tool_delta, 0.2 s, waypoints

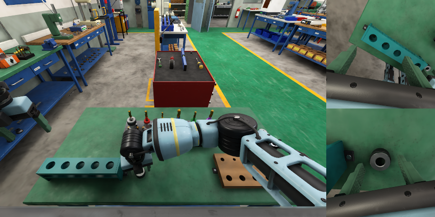R -100 563 227, -1 100 0, 96 1 28, 65. L -439 339 259, -1 100 1, 94 0 35, 90. Base. Head 0 42. Camera 600, 0 67 74, 100 0 0

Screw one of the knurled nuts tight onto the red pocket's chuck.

R502500514500500501500 L500501500 B500500500
